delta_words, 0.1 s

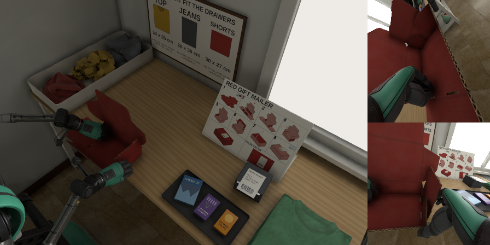R -273 1006 608, -6 85 52, 86 -22 46, 80, tips 14 -1 125, 20 94 126, 4 95 125, -12 95 122, -27 96 107. L -388 1054 810, 15 90 40, -94 1 33, 0, tips 15 -38 123, 21 -49 124, 4 -50 124, -12 -50 120, -27 -57 108. Base. Camera 1854, 1 76 65, 100 -1 0

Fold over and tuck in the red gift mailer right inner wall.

R right 7 up 12 away 16 tipaway 2 ccw 2 tipright 8 open 7t502495499i502504499m500502500r500502500l500502499 L left 2 down 8 near 1 tipleft 1t506462478i498521488m501509495r500503499l500500500 B500500500
